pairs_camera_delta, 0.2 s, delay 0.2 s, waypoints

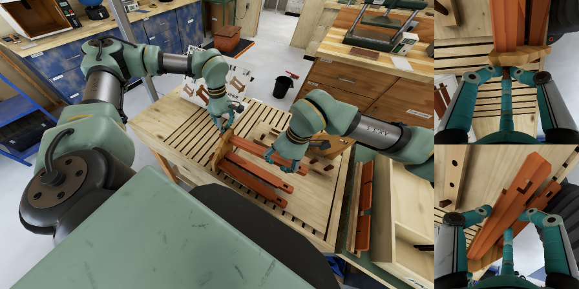R 218 58 517, 4 54 84, -59 69 -42, 41, tips 0 -35 147, 20 16 145, -20 16 144. L 25 -67 607, 16 69 70, -14 72 -68, 7, tips 0 12 146, 12 -7 146, -7 -4 144. Base. Camera 613, 0 -59 -81

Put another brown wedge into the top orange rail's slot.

R: position x=+0 y=+0 z=-1 rotation rx=+0.1 ry=+0.1 rz=+0.0 grip=-15 thumb thumb_x=+0 thumb_y=+14 thumb_z=-4 index index_x=+0 index_y=-10 index_z=-2 middle middle_x=-1 middle_y=-8 middle_z=-1 | L: position x=-1 y=+3 z=+5 rotation rx=+1.0 ry=-0.9 rz=+0.6 grip=+5 thumb thumb_x=+0 thumb_y=+2 thumb_z=+0 index index_x=+2 index_y=-1 index_z=+0 middle middle_x=-2 middle_y=-1 middle_z=+1 | base forward=+0 left=+0 turn_left=+0.0
